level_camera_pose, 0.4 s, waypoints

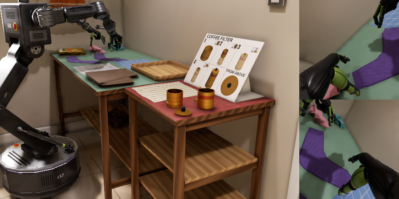R -265 369 2353, 2 100 6, 36 -7 93, 94, tips 15 -8 124, 23 99 126, 6 102 125, -10 40 66, -21 39 60. L -433 363 2570, 8 100 2, -95 8 -30, 96, tips 15 8 124, 24 -102 126, 6 -102 125, -10 -40 66, -21 -39 60. Base. Camera 1243, 0 31 95, 100 1 0
R434592838502600506536493593094t500500500i500500500m500500500r500500500l500500500 L392591892508600502405508470096t500500500i500500500m500500500r500500500l500500500 B500500500

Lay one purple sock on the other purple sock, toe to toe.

R435593839502600508535492593094i500503499r500500499l501500500 L392591893508600503405509470096
